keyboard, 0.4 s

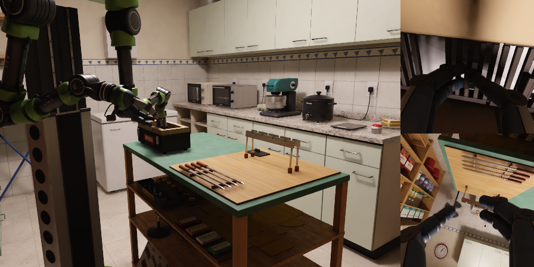R -159 151 995, 75 60 28, -56 34 76, 34, tips 0 -26 146, 12 25 147, -12 25 147. L -233 362 1782, 9 99 -12, -52 15 84, 2, tips 0 10 144, 12 -9 146, -12 -9 146. Base. Camera 440, 0 20 98, 100 2 0

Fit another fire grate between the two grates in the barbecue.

L> a10 r1 w17 x2
